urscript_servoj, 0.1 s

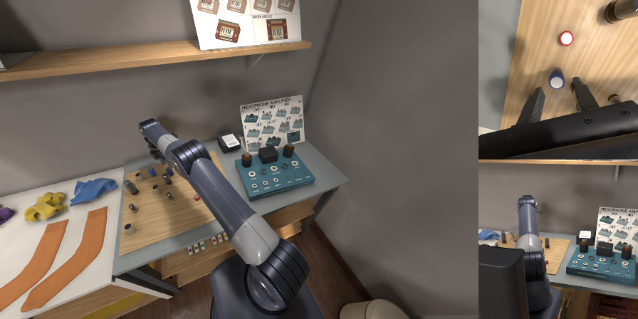R joints -22 74 21 0 85 75, 684 256 944, 0 0 -100, -80 -60 0, 48. Torso joints 540. Base. Camera 17 125 1567, 65 -26 -72, -37 -93 0
servoj([-0.3889, 1.2852, 0.3691, -0.0011, 1.4873, 1.3151])
rq_move(144)
set_torso([0.540])
set_base([0.000, 0.000, 0.0000])

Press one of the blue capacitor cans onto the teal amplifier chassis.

servoj([-0.3910, 1.2974, 0.3625, 0.0054, 1.4776, 1.3064])
set_base([0.000, 0.000, 0.0002])
